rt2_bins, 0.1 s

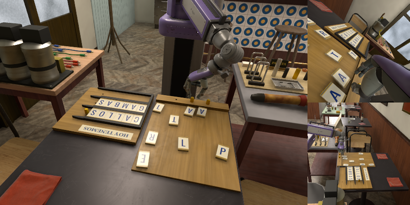R 463 138 82, 1 -1 -100, 2 -100 1, 23, tips 15 28 122, 24 66 123, 6 66 123, -9 31 78, -18 32 70. Base. Camera 1223 161 545, -80 -21 -57, -28 96 3

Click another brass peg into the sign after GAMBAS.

0 119 142 128 128 128 128 191 128 128 128 128 128 128 128 128 128 128 128 128 128 128 128 128 128 128
